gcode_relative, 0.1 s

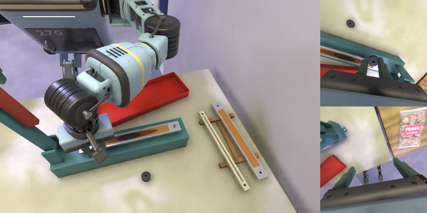R 464 -115 242, 0 0 -100, 0 -100 0, 110. L 629 182 129, -1 0 -100, 30 -95 -1, 26. Base. Camera 874 311 636, -60 8 -79, 8 100 4

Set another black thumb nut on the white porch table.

T2 G91 G1 X13.4 Y15.9 Z-2.4 A-0.2 B0.0 C-3.8 S0.1
